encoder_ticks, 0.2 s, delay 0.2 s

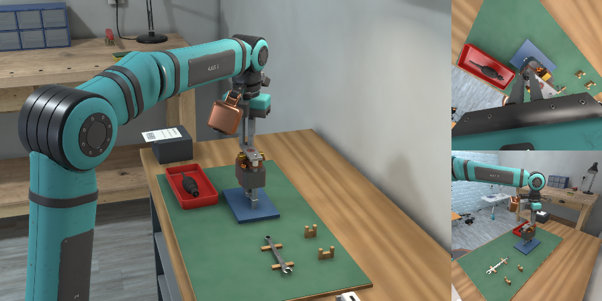R joints -44 8 87 0 84 169, 555 473 189, 1 0 -100, 82 -57 0, 12. Camera 218 -686 728, 21 88 -43, 97 -24 -1
1549,2141,3040,2046,3005,3965,12

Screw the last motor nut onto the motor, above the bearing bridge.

1551,2141,3040,2048,3007,3437,24
